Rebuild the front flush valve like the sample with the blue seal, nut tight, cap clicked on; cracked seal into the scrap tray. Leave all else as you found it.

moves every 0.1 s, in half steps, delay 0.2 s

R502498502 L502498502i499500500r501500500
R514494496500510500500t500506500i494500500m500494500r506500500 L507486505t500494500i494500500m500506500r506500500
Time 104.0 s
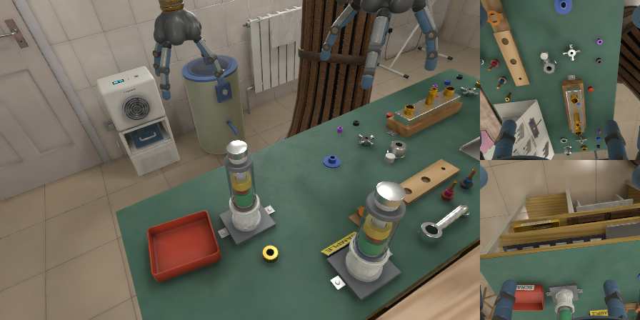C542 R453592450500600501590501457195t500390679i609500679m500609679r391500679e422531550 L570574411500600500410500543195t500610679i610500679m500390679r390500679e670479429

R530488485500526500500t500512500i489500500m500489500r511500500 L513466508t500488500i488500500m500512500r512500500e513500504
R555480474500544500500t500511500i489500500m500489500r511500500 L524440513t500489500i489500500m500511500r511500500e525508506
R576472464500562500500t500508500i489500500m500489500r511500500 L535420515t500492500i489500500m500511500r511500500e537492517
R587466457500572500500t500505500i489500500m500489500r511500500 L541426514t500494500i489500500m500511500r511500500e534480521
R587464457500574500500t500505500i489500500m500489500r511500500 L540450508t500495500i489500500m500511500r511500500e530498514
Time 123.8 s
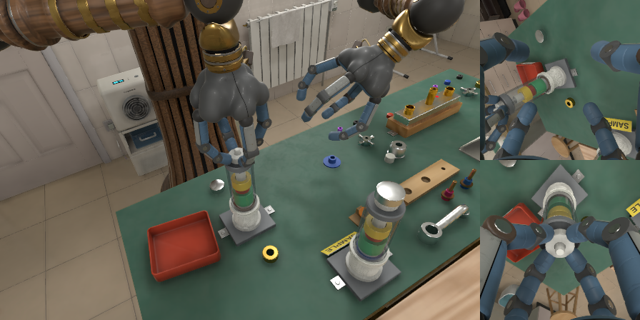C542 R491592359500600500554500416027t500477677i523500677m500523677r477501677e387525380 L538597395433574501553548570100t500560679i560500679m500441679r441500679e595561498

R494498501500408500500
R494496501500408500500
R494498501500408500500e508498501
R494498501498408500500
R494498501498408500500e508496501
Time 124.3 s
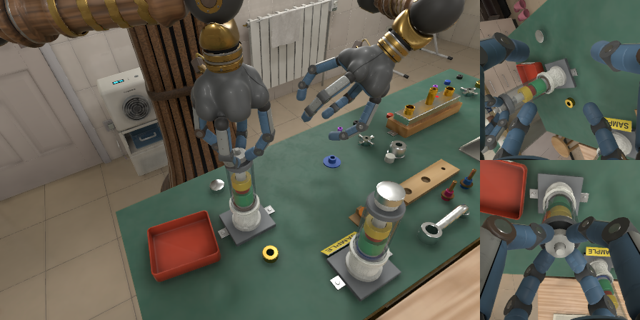C542 R491592359500600500599500488027t500477677i523501677m500523677r477500677e387524380 L538597395433574501553548570100t500560679i560500679m500441679r441500679e595562498

R494498501500408500500
R496498501500408500500e506494499
R494498501500406498500
R496496501498406500500i479498488r522499487e504498501
R496498501498408500500
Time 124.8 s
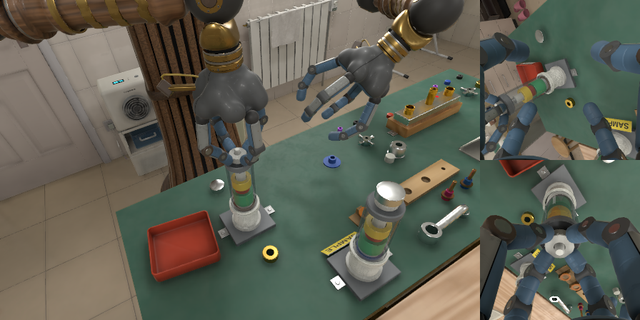C542 R491592359500600500572500569027t500477677i523501677m500523677r476500677e387522380 L537598395433574501553548570100t500560679i560500679m500441679r441500679e594561498

R496498501500408500500e508498501
R496498501500408500500
R496498501500408500500e504498501
R496498501500408498500 Le499498492
R496498501500408498500e504494499
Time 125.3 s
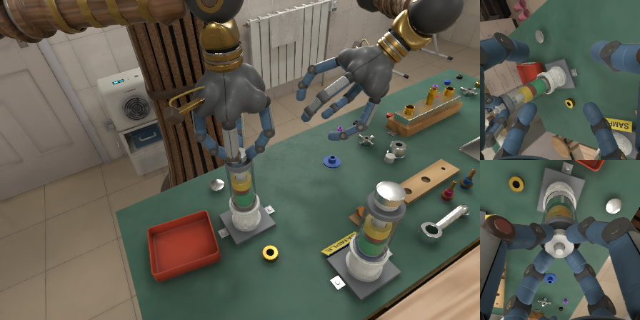C542 R491592359500600500492500600027t500477677i523500677m499523677r476500677e388521380 L537597395433574501553548570100t500560679i560500679m500441679r441500679e594561498

R496496501498408500500
R496498501498406500500
R496498501500412500500e506502501
R496498501500428500500
R496498503500448498500i480497488m501480488r522500487
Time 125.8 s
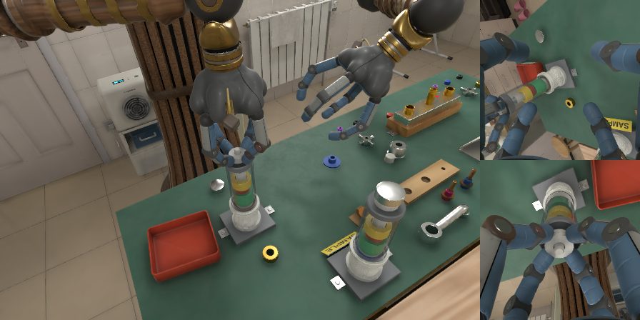C542 R491591359500600500418500557027t500476677i523500677m499523677r476500677e387520380 L538597395433574501553548570100t500560679i560500679m500441679r441500679e595561498

R496498503500474500500
hold
R496498503500500500500
hold
R496498501500502500500t500510495i486499493m500487494r515500493
